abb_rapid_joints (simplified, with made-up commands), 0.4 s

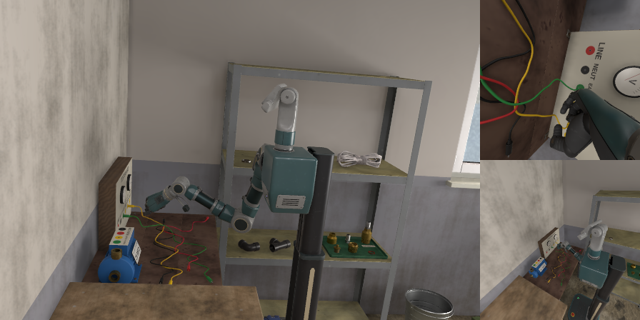R joints 11 15 15 103 4 -69 -68, 555 -409 90, 25 -73 -63, 82 51 -27, 12, tips 17 28 106, 17 66 107, 6 43 74, -10 40 66, -22 39 59. Torso joints 747. Base. Camera 414 1512 851, -13 -96 -24, -99 11 8
MoveAbsJ [10.7,14.7,15.0,102.6,4.3,-68.8,-67.6], v10, fine, tool0;
g_MoveTo 11.8;
Set_thumb [17.2,28.0,106.4];
Set_index [17.4,66.4,107.5];
Set_middle [6.4,43.2,74.1];
Set_ring [-9.9,39.9,66.1];
Set_little [-21.6,38.9,59.4];
Set_torso [746.8];
Set_base [0.0,0.0,0.0];

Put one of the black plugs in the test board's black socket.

MoveAbsJ [9.3,12.3,20.5,102.4,-2.3,-66.6,-46.8], v150, fine, tool0;
g_MoveTo 11.7;
Set_thumb [16.9,27.9,106.0];
Set_index [17.4,66.1,107.4];
Set_middle [6.3,43.3,74.3];
Set_ring [-9.9,39.9,66.3];
Set_little [-20.9,38.7,59.1];
Set_torso [745.9];
Set_base [0.1,0.1,0.0];
